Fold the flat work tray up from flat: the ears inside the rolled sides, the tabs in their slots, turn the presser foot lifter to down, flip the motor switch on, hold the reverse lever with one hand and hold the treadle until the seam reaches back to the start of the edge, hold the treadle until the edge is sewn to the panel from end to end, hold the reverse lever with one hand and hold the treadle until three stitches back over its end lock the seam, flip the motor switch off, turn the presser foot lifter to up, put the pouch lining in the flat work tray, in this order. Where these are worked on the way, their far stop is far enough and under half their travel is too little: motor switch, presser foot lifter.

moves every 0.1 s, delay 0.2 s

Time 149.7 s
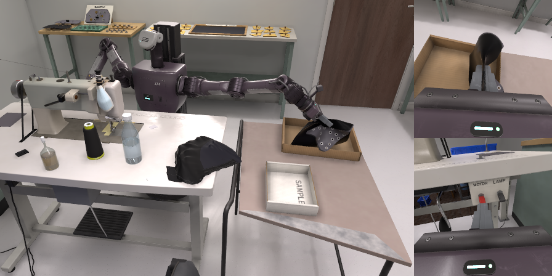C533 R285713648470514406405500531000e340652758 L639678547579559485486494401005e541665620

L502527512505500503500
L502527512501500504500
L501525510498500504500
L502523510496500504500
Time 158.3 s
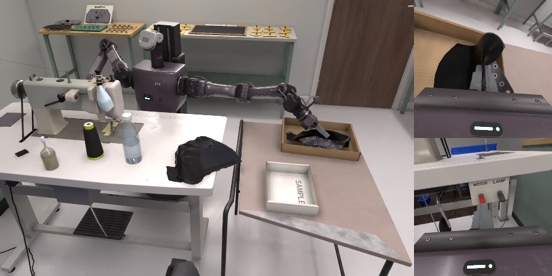C533 R285713648470514406405500531000e340653758 L639693547573556461475469408005e553680637

L501501506492495505500
hold
hold
hold
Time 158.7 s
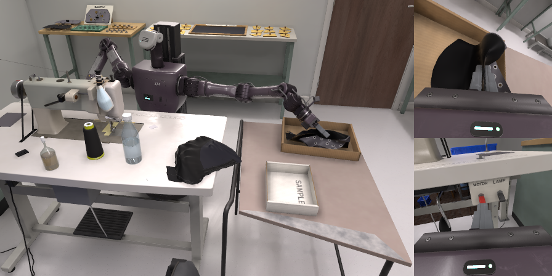C533 R285713648470514406405500531000e340653758 L640694549572557460485456411005e553681639

L499499499499500500535
L499500497
L499500497
hold
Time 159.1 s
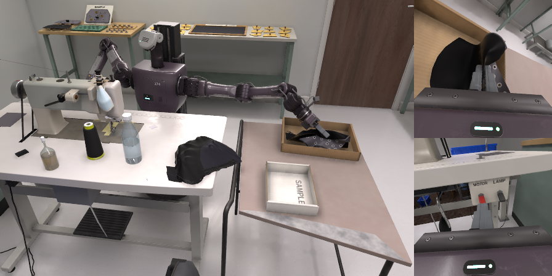C533 R285713648470514406405500531000e340653758 L640694549572557459486455412005e553681639

hold
L499496503501500500500
L497485506507500499500
L495473509512499498500
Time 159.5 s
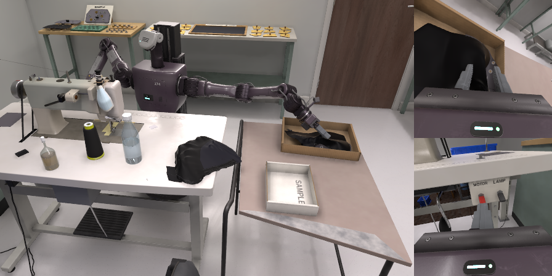C533 R285713648470514406405500531000e340653758 L640694548572557460486455412040e553681639

L493468511515499498500
L494469513515500498500
L494469515515500498500
L494469516515499498500
